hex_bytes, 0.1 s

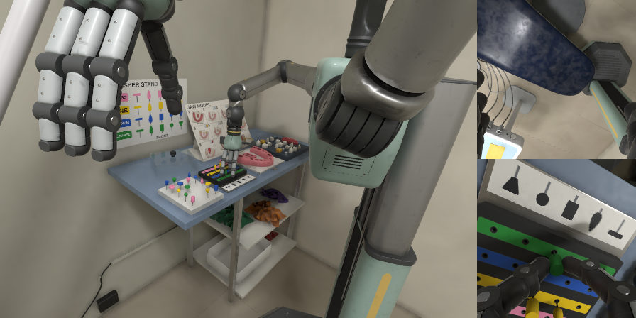R 1 459 996, -1 99 -11, -19 -11 -98, 9, tips 0 -15 145, 23 83 143, 0 12 147, -23 82 143. L -96 63 248, 0 100 0, 25 0 97, 126, tips 0 76 145, 23 -74 147, 0 -74 147, -23 -74 147. Base. Camera 520, 3 39 92, 100 -7 0

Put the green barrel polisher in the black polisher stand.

800800800800800800E938007E680D80080080080082880E800800800800800800800800800000800800800800800800800800800800800800800800800
